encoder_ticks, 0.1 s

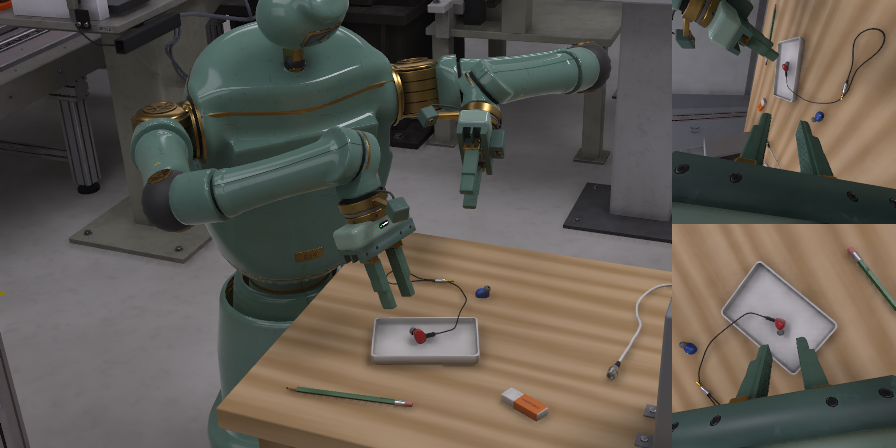R joints 113 13 -72 74 -139 109 -4, 687 -26 74, 30 19 -94, 45 -89 -3, 30. L joints 124 65 -85 136 -131 61 -59, 564 148 140, 70 -49 -52, -41 32 -85, 30. Torso joints 113. Camera 1828 -474 813, -85 27 -45, 34 94 -7
3332,2201,1229,2885,472,3287,2008,30,3464,2789,1078,3596,554,2746,1379,30,113

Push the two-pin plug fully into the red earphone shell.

3374,2211,1230,2879,494,3319,1985,30,3464,2789,1078,3596,554,2746,1379,30,113
